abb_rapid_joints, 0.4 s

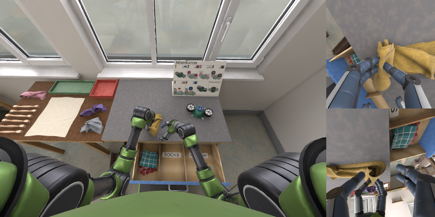R joints -20 -16 117 13 -55 -139, 398 11 828, -4 65 -76, -98 10 14, 69, tips 0 -44 146, 12 43 147, -12 42 147. L joints -17 -2 111 8 -82 163, 442 107 814, -18 12 -98, 80 -56 -21, 5, tips 0 13 145, 12 -9 148, -12 -9 148. Torso joints 609. Base. Head 0 57. Camera 102 0 1601, 54 0 -84, 0 -100 0
T_ROB_R: MoveAbsJ [-20.4,-16.4,117.5,13.5,-55.1,-139.4], vmax, fine, tool0;
T_ROB_R: g_MoveTo 69.2;
T_ROB_R: Set_thumb [0.0,-43.7,145.6];
T_ROB_R: Set_index [11.5,42.6,146.9];
T_ROB_R: Set_middle [-11.5,42.5,146.6];
T_ROB_L: MoveAbsJ [-16.6,-2.4,111.0,8.3,-82.2,162.6], vmax, fine, tool0;
T_ROB_L: g_MoveTo 4.5;
T_ROB_L: Set_thumb [0.0,12.6,144.6];
T_ROB_L: Set_index [11.5,-8.9,148.0];
T_ROB_L: Set_middle [-11.5,-9.2,147.6];
Set_torso [608.6];
Set_base [0.0,0.0,0.0];
Set_head [0.1,57.2];

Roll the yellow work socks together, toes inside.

T_ROB_R: MoveAbsJ [-20.4,-15.6,117.0,13.5,-55.4,-139.3], vmax, fine, tool0;
T_ROB_R: g_MoveTo 69.5;
T_ROB_R: Set_thumb [0.0,-44.3,145.8];
T_ROB_R: Set_index [11.5,42.9,146.9];
T_ROB_R: Set_middle [-11.5,42.6,146.5];
T_ROB_L: MoveAbsJ [-19.7,12.3,92.1,2.0,-94.9,167.7], vmax, fine, tool0;
T_ROB_L: g_MoveTo 0.0;
T_ROB_L: Set_thumb [0.0,-4.3,137.5];
T_ROB_L: Set_index [11.5,7.7,140.1];
T_ROB_L: Set_middle [-11.5,5.7,140.8];
Set_base [0.1,0.0,0.0];
